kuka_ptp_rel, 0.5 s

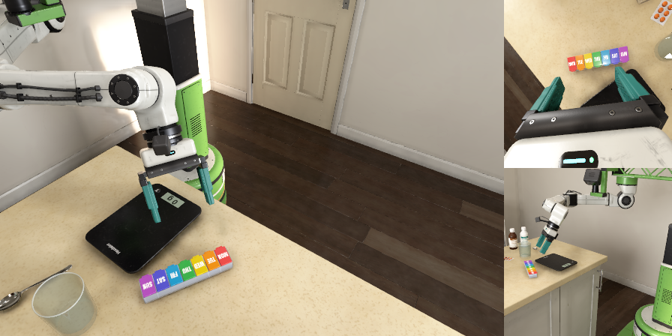R joints -37 88 -88 82 -118 77 61, 477 629 143, 24 44 -87, 87 -49 0, 94. Torso joints 475. Camera 751 977 606, -62 -43 -65, -57 82 1

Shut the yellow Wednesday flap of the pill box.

END
